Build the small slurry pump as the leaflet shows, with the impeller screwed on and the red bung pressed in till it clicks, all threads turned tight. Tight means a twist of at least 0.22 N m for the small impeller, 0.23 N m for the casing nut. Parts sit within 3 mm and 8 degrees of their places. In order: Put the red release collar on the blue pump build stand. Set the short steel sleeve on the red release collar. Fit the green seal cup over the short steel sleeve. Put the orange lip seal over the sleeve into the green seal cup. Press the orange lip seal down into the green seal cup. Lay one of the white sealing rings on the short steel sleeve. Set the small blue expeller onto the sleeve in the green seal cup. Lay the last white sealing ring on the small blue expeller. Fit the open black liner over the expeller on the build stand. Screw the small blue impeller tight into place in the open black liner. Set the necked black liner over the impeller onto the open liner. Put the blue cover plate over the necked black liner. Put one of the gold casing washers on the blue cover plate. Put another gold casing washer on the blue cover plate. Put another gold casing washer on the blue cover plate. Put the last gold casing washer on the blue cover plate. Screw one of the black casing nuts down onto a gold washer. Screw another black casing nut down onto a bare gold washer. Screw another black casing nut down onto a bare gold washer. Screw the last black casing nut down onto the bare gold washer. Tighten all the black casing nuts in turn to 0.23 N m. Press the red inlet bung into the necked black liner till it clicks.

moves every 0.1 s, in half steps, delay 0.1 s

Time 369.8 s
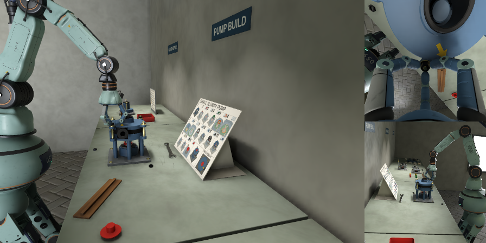C513 R423558487500600500585501447023t500481632i517509632m483510632e358438487

R500500500500386500500
R500500500500386500500
R500500500499386498500
R500500500499386498500
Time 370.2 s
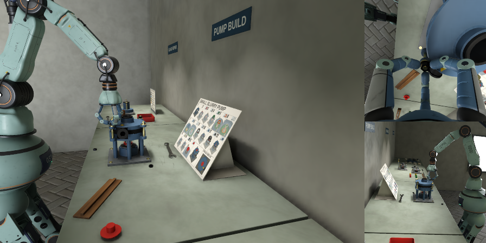C513 R423558487500600500596500529023t500481632i517509632m483510632e357438487

R500500500500386500500
R500500500498386501500
R500500500497386499500
R500500500499386498500
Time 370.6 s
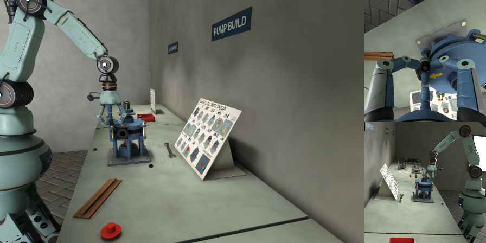C513 R423558487500600499540501592023t500481632i517509632m483510632e357437487

R500500500500386500500
R500500500500388500500
R500500500500386500500
R500500500499396498500
